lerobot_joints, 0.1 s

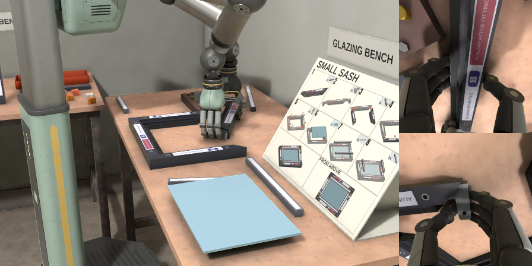R joints 79 55 -119 123 -61 -26 -73, 342 -264 21, 0 -2 -100, -69 -73 1, 15, tips 0 -19 144, 23 13 146, 0 14 146, -23 12 146. L joints 76 -16 -110 57 -68 -4 -55, 478 -144 18, 2 -1 -100, 76 -65 2, 49, tips 0 33 144, 23 -33 146, 0 -33 146, -23 -33 146. Torso joints 805. Base. Camera -388 -1461 548, 46 81 -35, 87 -50 -1
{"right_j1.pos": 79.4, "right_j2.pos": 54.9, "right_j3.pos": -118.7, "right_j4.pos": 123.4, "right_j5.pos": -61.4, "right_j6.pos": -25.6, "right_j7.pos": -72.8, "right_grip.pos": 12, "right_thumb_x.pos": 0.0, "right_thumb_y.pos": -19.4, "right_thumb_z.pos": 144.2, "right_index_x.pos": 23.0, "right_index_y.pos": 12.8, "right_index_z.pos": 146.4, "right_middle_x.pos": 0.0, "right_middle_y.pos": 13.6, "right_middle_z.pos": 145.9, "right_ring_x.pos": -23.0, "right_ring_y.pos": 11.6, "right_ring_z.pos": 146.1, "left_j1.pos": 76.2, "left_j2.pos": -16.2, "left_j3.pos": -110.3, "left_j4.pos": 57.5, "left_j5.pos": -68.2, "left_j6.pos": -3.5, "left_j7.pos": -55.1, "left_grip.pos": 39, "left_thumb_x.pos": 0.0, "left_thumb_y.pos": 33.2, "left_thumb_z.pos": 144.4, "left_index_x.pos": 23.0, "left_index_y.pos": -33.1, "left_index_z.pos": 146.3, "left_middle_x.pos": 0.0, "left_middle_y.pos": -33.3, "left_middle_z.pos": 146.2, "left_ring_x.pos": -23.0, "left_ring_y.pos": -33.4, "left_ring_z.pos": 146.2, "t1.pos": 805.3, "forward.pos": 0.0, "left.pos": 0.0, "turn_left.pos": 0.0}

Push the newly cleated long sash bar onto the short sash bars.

{"right_j1.pos": 79.4, "right_j2.pos": 52.3, "right_j3.pos": -117.8, "right_j4.pos": 122.0, "right_j5.pos": -62.1, "right_j6.pos": -24.7, "right_j7.pos": -71.1, "right_grip.pos": 0, "right_thumb_x.pos": 0.0, "right_thumb_y.pos": 4.4, "right_thumb_z.pos": 133.2, "right_index_x.pos": 23.0, "right_index_y.pos": -0.4, "right_index_z.pos": 141.1, "right_middle_x.pos": 0.0, "right_middle_y.pos": 0.4, "right_middle_z.pos": 140.6, "right_ring_x.pos": -23.0, "right_ring_y.pos": -0.2, "right_ring_z.pos": 141.2, "left_j1.pos": 76.2, "left_j2.pos": -16.0, "left_j3.pos": -110.3, "left_j4.pos": 58.0, "left_j5.pos": -67.9, "left_j6.pos": -3.9, "left_j7.pos": -55.0, "left_grip.pos": 27, "left_thumb_x.pos": 0.0, "left_thumb_y.pos": 7.4, "left_thumb_z.pos": 136.5, "left_index_x.pos": 23.0, "left_index_y.pos": -17.5, "left_index_z.pos": 143.3, "left_middle_x.pos": 0.0, "left_middle_y.pos": -17.6, "left_middle_z.pos": 143.2, "left_ring_x.pos": -23.0, "left_ring_y.pos": -17.9, "left_ring_z.pos": 143.2, "t1.pos": 805.3, "forward.pos": 0.0, "left.pos": 0.0, "turn_left.pos": 0.0}
